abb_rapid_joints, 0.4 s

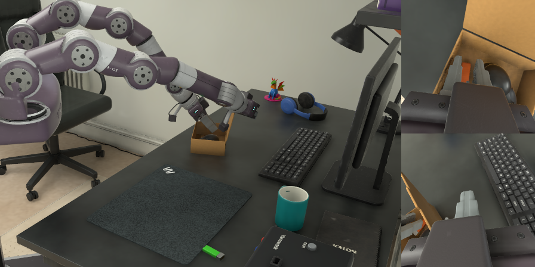R joints -3 71 28 17 68 30 -85, 768 -50 153, 67 50 -54, 60 -80 0, 0. L joints -9 57 32 57 4 -7 -4, 674 89 53, 66 -9 -75, -14 -99 0, 23. Torso joints 685. Camera 167 -1337 718, 28 86 -42, 96 -28 5
T_ROB_R: MoveAbsJ [-3.3,71.5,27.6,16.6,67.7,29.8,-84.6], vmax, fine, tool0;
T_ROB_R: g_MoveTo 0.0;
T_ROB_L: MoveAbsJ [-9.0,57.3,31.7,56.6,4.4,-7.1,-3.7], vmax, fine, tool0;
T_ROB_L: g_MoveTo 22.9;
Set_torso [685.2];

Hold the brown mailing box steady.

T_ROB_R: MoveAbsJ [-3.3,71.4,27.7,16.6,67.7,29.7,-84.6], vmax, fine, tool0;
T_ROB_L: MoveAbsJ [-3.2,57.1,15.4,76.2,-50.5,-16.6,36.4], vmax, fine, tool0;
T_ROB_L: g_MoveTo 62.9;
